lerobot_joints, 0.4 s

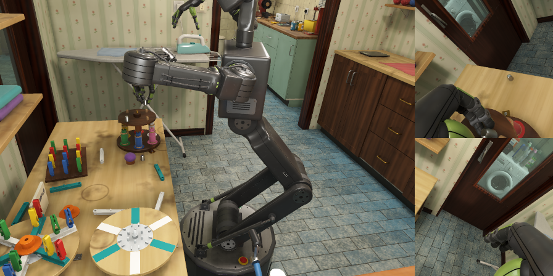R joints 45 110 4 115 113 -92 24, 287 -401 1207, 0 0 -100, 100 0 0, 96, tips 15 -12 123, 21 106 124, 4 106 125, -13 107 122, -28 104 102. L joints 103 24 -98 123 61 -76 86, 408 -9 959, 0 0 -100, -95 32 0, 10, tips 15 -34 124, 24 -59 125, 6 -59 125, -10 -43 56, -22 -42 51. Torso joints 372. Base. Camera 106 1141 1437, 2 -87 -49, -100 -6 5
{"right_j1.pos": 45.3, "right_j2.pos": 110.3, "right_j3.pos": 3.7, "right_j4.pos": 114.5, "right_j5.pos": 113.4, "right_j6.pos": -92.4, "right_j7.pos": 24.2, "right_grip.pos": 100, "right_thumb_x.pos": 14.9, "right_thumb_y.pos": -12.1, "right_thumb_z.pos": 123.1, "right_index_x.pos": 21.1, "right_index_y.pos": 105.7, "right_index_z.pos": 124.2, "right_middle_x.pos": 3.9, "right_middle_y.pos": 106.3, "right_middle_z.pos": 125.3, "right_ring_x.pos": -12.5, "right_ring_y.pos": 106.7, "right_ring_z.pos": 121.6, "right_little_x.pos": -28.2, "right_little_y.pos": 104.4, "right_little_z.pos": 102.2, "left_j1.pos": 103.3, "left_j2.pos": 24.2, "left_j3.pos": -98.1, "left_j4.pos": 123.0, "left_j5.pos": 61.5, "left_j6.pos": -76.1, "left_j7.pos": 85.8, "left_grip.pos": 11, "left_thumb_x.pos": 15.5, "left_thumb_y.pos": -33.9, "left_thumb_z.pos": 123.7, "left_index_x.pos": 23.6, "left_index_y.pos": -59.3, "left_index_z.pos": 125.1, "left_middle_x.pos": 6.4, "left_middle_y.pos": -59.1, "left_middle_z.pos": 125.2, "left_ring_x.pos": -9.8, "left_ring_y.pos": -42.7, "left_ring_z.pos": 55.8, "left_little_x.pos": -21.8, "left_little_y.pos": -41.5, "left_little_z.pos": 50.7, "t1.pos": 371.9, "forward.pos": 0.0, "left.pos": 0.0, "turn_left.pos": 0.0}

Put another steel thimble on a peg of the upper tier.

{"right_j1.pos": 45.3, "right_j2.pos": 110.3, "right_j3.pos": 3.6, "right_j4.pos": 114.5, "right_j5.pos": 113.4, "right_j6.pos": -92.5, "right_j7.pos": 24.1, "right_grip.pos": 100, "right_thumb_x.pos": 14.9, "right_thumb_y.pos": -12.0, "right_thumb_z.pos": 123.1, "right_index_x.pos": 21.1, "right_index_y.pos": 105.6, "right_index_z.pos": 124.3, "right_middle_x.pos": 3.9, "right_middle_y.pos": 106.3, "right_middle_z.pos": 125.3, "right_ring_x.pos": -12.6, "right_ring_y.pos": 106.7, "right_ring_z.pos": 121.6, "right_little_x.pos": -28.2, "right_little_y.pos": 104.3, "right_little_z.pos": 102.2, "left_j1.pos": 101.4, "left_j2.pos": 24.2, "left_j3.pos": -99.2, "left_j4.pos": 122.8, "left_j5.pos": 59.0, "left_j6.pos": -74.0, "left_j7.pos": 84.1, "left_grip.pos": 0, "left_thumb_x.pos": 16.3, "left_thumb_y.pos": -42.3, "left_thumb_z.pos": 121.4, "left_index_x.pos": 22.3, "left_index_y.pos": -55.1, "left_index_z.pos": 123.9, "left_middle_x.pos": 6.1, "left_middle_y.pos": -54.2, "left_middle_z.pos": 123.1, "left_ring_x.pos": -9.9, "left_ring_y.pos": -42.8, "left_ring_z.pos": 55.8, "left_little_x.pos": -21.4, "left_little_y.pos": -41.5, "left_little_z.pos": 50.7, "t1.pos": 371.9, "forward.pos": 0.0, "left.pos": 0.0, "turn_left.pos": 0.0}
